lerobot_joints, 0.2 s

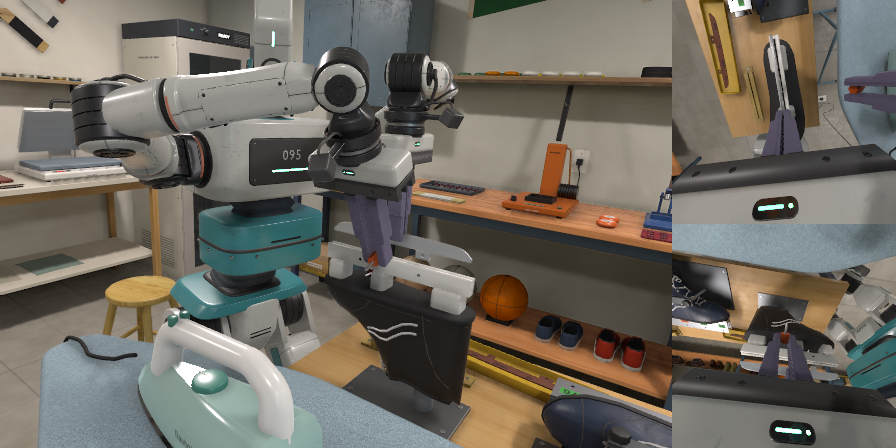R joints 110 34 -95 75 -53 88 -60, 513 -114 309, -9 42 -90, -98 -21 -1, 14. L joints 125 7 -106 77 125 -89 76, 456 -2 310, 2 1 -100, 20 -98 -1, 2. Torso joints 326. Base. Camera 930 -586 517, -71 66 -26, 67 74 5
{"right_j1.pos": 110.4, "right_j2.pos": 34.5, "right_j3.pos": -94.9, "right_j4.pos": 74.8, "right_j5.pos": -53.4, "right_j6.pos": 87.7, "right_j7.pos": -59.7, "right_grip.pos": 11, "left_j1.pos": 125.2, "left_j2.pos": 6.9, "left_j3.pos": -106.2, "left_j4.pos": 76.8, "left_j5.pos": 125.2, "left_j6.pos": -88.6, "left_j7.pos": 75.9, "left_grip.pos": 2, "t1.pos": 326.1, "forward.pos": 0.0, "left.pos": 0.0, "turn_left.pos": 0.0}

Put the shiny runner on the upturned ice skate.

{"right_j1.pos": 110.4, "right_j2.pos": 34.5, "right_j3.pos": -94.9, "right_j4.pos": 74.8, "right_j5.pos": -53.4, "right_j6.pos": 87.7, "right_j7.pos": -59.7, "right_grip.pos": 0, "left_j1.pos": 125.2, "left_j2.pos": 6.7, "left_j3.pos": -106.5, "left_j4.pos": 76.9, "left_j5.pos": 125.3, "left_j6.pos": -87.9, "left_j7.pos": 76.0, "left_grip.pos": 0, "t1.pos": 326.1, "forward.pos": 0.0, "left.pos": 0.2, "turn_left.pos": 0.0}
